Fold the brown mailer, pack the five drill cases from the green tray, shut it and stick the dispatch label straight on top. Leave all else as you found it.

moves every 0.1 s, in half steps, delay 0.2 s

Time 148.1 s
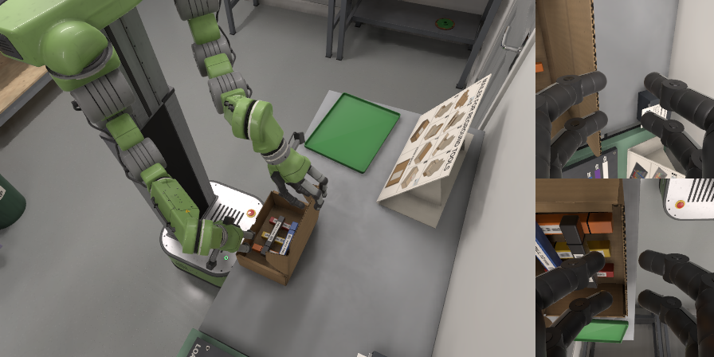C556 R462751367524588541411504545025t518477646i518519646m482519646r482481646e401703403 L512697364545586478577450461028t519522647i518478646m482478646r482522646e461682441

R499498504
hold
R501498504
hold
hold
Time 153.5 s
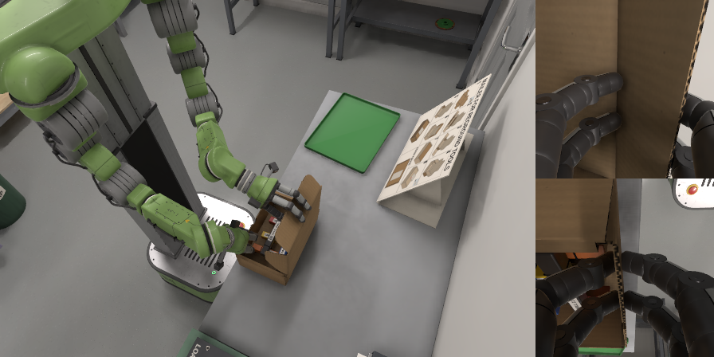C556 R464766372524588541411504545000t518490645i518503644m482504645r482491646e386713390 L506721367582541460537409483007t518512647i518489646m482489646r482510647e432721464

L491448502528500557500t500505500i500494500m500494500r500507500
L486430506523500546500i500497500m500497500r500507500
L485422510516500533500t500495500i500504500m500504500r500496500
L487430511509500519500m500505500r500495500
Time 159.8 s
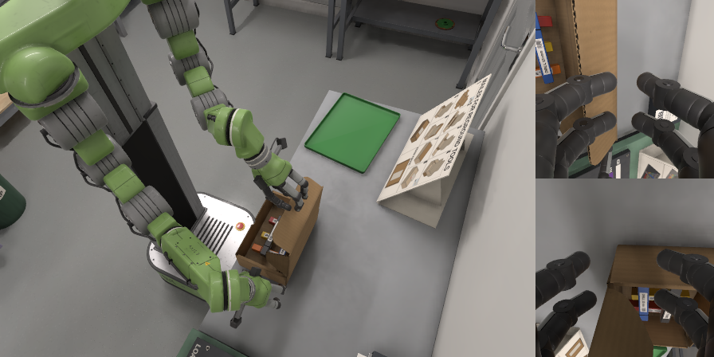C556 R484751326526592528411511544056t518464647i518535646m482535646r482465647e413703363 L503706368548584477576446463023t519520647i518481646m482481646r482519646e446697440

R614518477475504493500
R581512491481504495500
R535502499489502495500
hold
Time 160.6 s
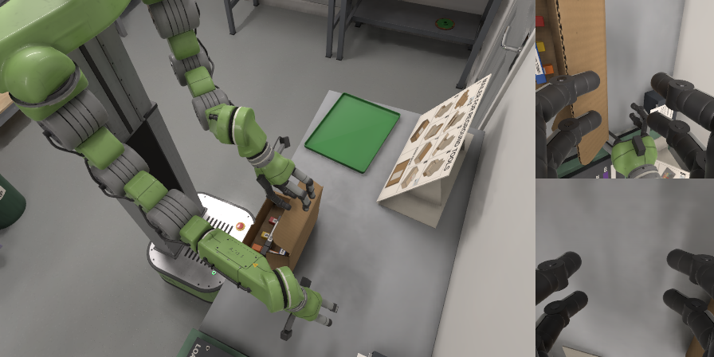C556 R511755316531595508413524543066t518459646i518541646m482541646r482459647e430698357 L504705368549584476575446463039t519528647i518473647m482473647r482528647e446696440

hold
R501500504
hold
hold
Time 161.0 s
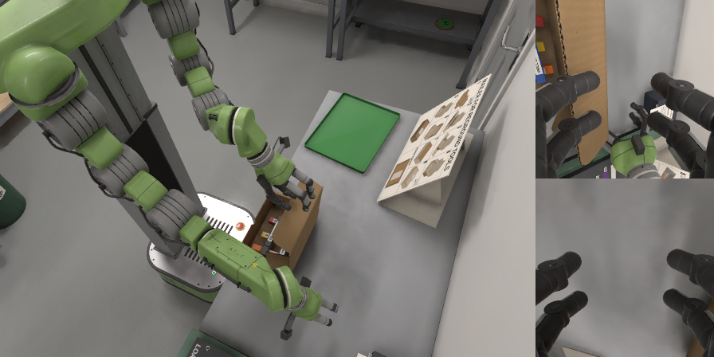C556 R512755316531595508413524543066t518459646i518541646m482541646r482459647e430698357 L505705368549584476575446463039t519528647i518472647m482473647r482528647e446696440

hold
hold
L501498504 B500498500
L504498509 B500496500
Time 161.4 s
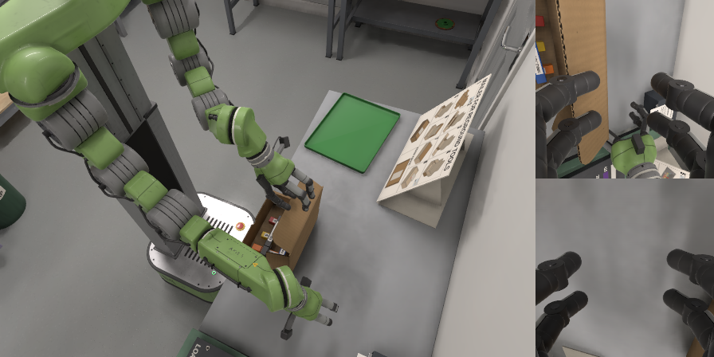C556 R512755316531595508413525543066t518459646i518541646m482541646r482459647e430698357 L504705368549584476575446463039t519528647i518472647m482473647r482528647e446696440

L505498512 B499494500
L506500514 B499493500
L507498519 B499491500
L511498522 B499489500
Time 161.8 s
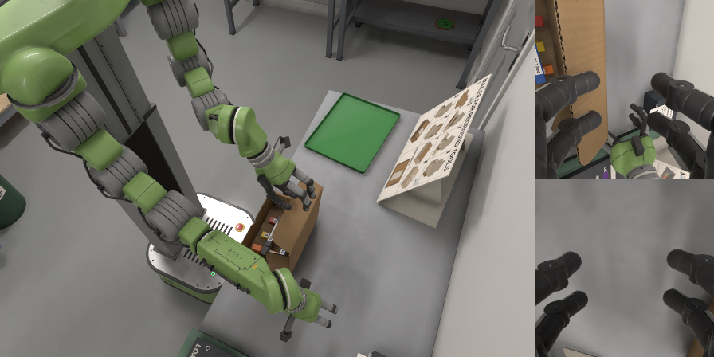C556 R511755315531595508413525543066t518459646i518541646m482541646r482459647e429698356 L505705368549584476575446463039t519528647i518472647m482473647r482528647e446697439

L512498524 B498487500
L514500525 B498486500
L515500527 B498485500
L515498529 B498484500
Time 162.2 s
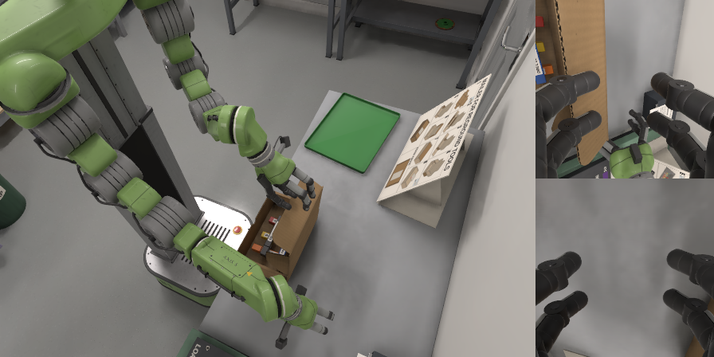C556 R508755311531595508413525543066t518459646i518541646m482541646r482459647e427698352 L505705368549584476575446463039t519528647i518472647m482473647r482528647e444698438

L516498531 B498483500
L517498529 B498483500
L517498529 B498484500
L517500529 B498485500
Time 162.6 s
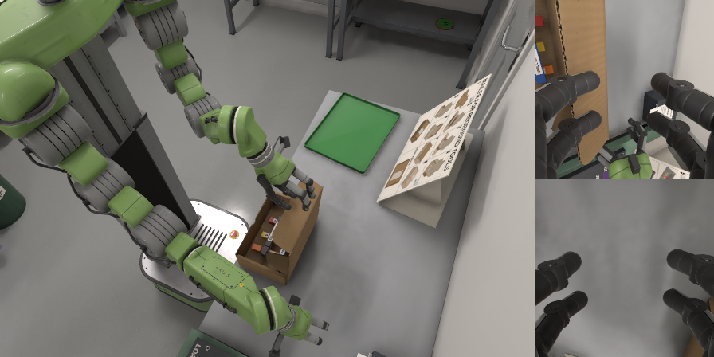C556 R505755306531595508413525543066t518459646i518541646m482541646r482459647e423698347 L505705368549584476575446463039t519528647i518472647m482473647r482528647e441699435

L517500529 B498485500
L515498529 B498485500
L512498526 B498486500
R498498501 L511498522 B498488500
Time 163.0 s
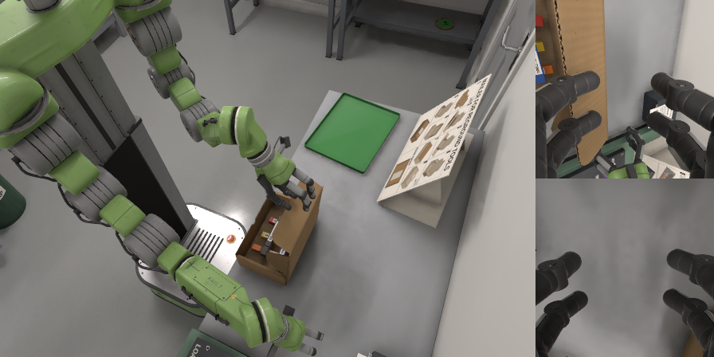C556 R501755299531595508413525543066t518459646i518541646m482541646r482459647e420698341 L505705368549584476575446463039t519528647i518472647m482473647r482528647e439700433

L511498520 B499490500
L509498519 B499492500
L506500516 B499494500
L505500512 B499495500
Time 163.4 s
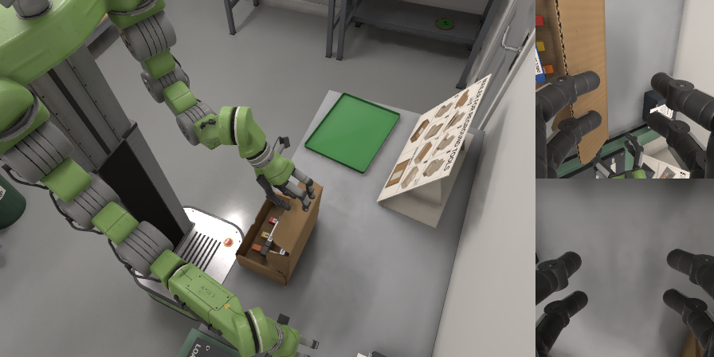C556 R498755295531595508413525543066t518459646i518541646m482541646r482459647e417698337 L504705367549584476575446463039t519528647i518472647m482473647r482528647e437700430

hold
L499498504
hold
hold
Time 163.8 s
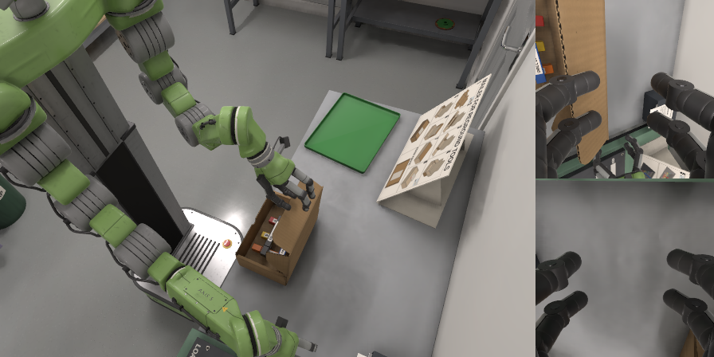C556 R497755294531595508413525543066t518459646i518541646m482541646r482459647e416698335 L504705368549584476575446463039t519528647i518472647m482473647r482528647e436700430

hold
hold
hold
R525500544 L496516501
R553502587 L494534500
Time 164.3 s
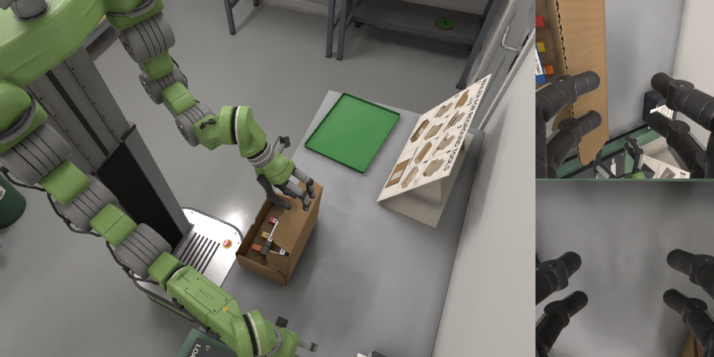C556 R497755294531595508413525543066t518459646i518541646m482541646r482459647e416698335 L505705368549584476575446463039t519528647i518472647m482473647r482528647e436700430

R568504610 L493546504
R566502609 L492548506499500502500t500501500i500498500m500498500r500502500
R557510603 L495552505505500512500
R545516595 L495550505513500522500t500500499i500499500m500499500r500500499
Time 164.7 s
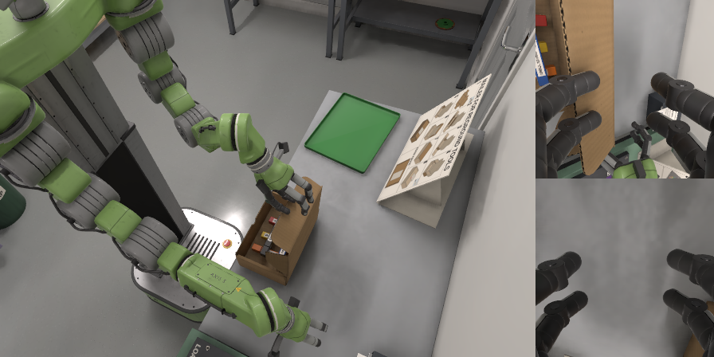C556 R504756305531595508413524543066t518459646i518541646m482541646r482459647e420698341 L504709367549584476575446463039t519528647i518473647m482473647r482528647e434703431

R537520593 L474548514516500531500t500499500r500499500
R534520594 L448548525517500536500t500497500i500502500m500502500r500497500
R526520596 L440544529512500526500t500497499i500504499m500504499r500495499
R515518595 L444542530506500516500t500492498i500511498m500511498r500489497
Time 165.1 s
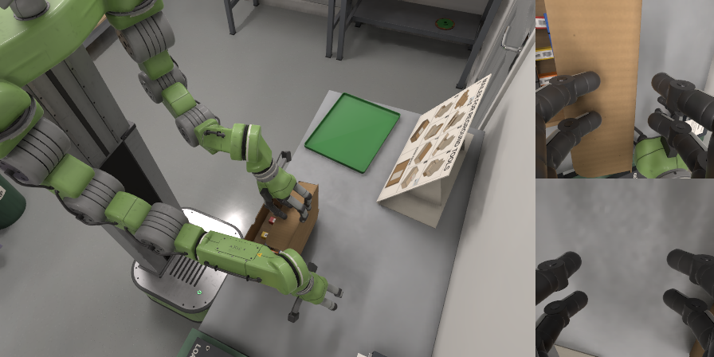C556 R517759328530595508413524543066t518459646i518541646m482541646r482459647e425699350 L501721369536592483582460460039t519528646i518473646m482473646r482528646e435702431

R499516587 L445554528505500512500t500494498i500509498m500508498r500492498
R487512569 L452552524t500494499i500509498m500506499r500493499
R487506540 L457552521501502498500t500495499i500509498m500506499r500493499
L460554518496502491500t500497500i500506499m500503499r500496500
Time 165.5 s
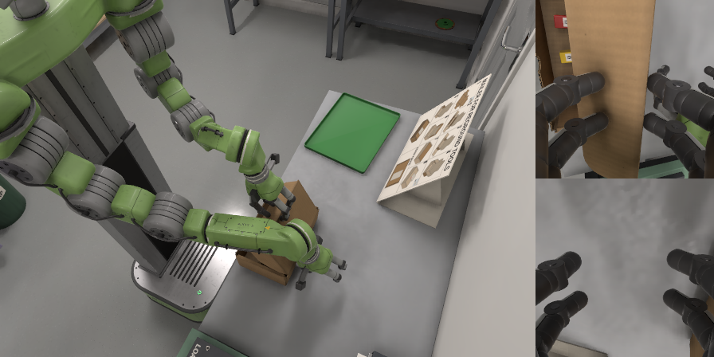C556 R521763346531595508413525543066t518459646i518541646m482541646r482459647e426701358 L490729375524596488587473458031t519524646i518477646m482479645r482524645e430703436

L465556515492500483500i500505499m500504499r500497500
L469558514489500478500
Ri500503500m500501500 L474558512488500476500m500505499
Ri500504500 L478560511491500481500i500504499m500504499r500499500
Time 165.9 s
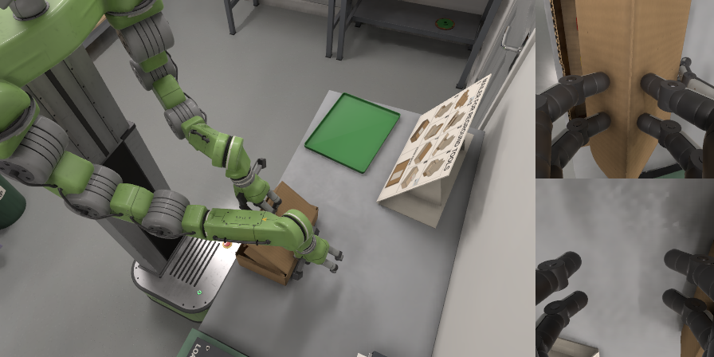C556 R519764353531595508413525542064t518459646i518539646m482540646r482459647e424703360 L481740379529595486585468458023t519519645i518480645m482481645r482519644e421711446

L483554510503500505500i500502500m500502500r500499500
Ri500505500 L485546508515500529500t500501500i500500499m500500499r500499500
Rm500502500 L491534504516500531500t500502500i500499500m500499500r500500499
Ri500504500m500501500 L491526504512500524500t500503500i500497500m500498500r500501500
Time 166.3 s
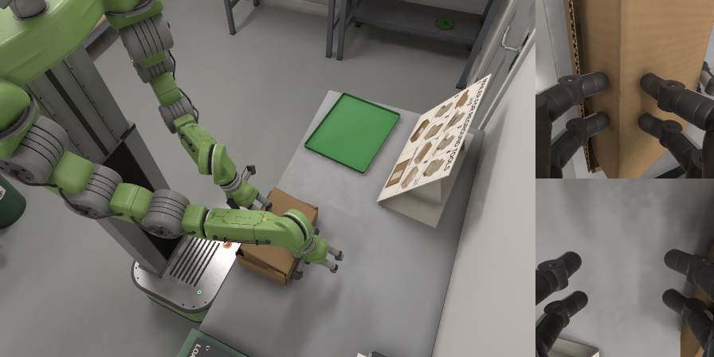C556 R519764353531595508413525542064t518459646i518539647m482540646r482459647e424703360 L476751381539590481581456461023t519519645i518480646m482480645r482520645e414717456

L488522505508500517500t500503500i500496500m500497500r500503500
L488518505507500512500t500506501i500492501m500493501r500506501
R493498502 L496516499503502505500t500512501i500481502m500482502r500514501
R491500504 L508512492499502496500t500514501i500474503m500474503r500519501
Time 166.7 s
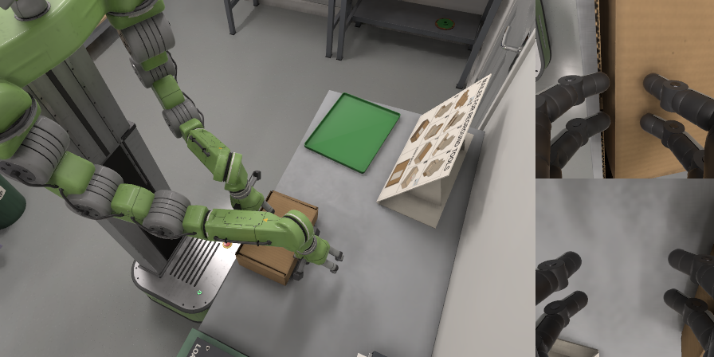C556 R519764353530595508413524543067t518459646i518542647m482541646r482459647e424703360 L474758382520598490588478458024t519522645i518481644m482481644r482522645e418715450

R488502505i500502500 L514512487496500491500i500471503m500471503r500515501
R488502505 L514516487494500490500i500472503m500472503r500506501
R491502504 L506520491t500502501i500475503m500475503r500500501
L499522496i500478503m500478503
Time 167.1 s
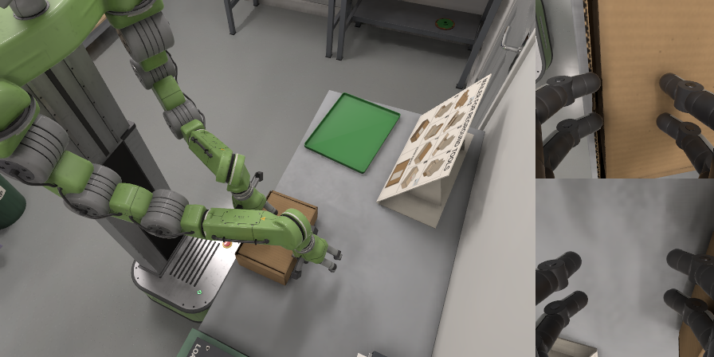C556 R518764353531595508413525542066t518459646i518541647m482541646r482459647e423704361 L476757381521597490587477457048t519535646i518471644m482471644r482538646e419715448

Rm500501500 Li500480502
Ri500505499 Li500482502m500482502r500499500
L489524501
Rm500502500 L488508505i500483502
